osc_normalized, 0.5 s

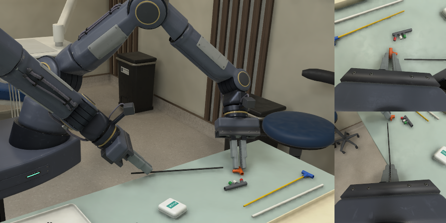R 383 263 20, 39 61 -69, 85 -53 0, 3. L 517 468 17, 46 -35 -82, -59 -81 2, 9. Camera 1062 -329 513, -67 65 -35, 68 73 4

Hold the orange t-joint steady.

[0.045, 0.054, -0.002, 0.004, -0.005, -0.095, 1.00, 0.000, -0.005, 0.018, -0.031, 0.016, 0.009, 0.99]
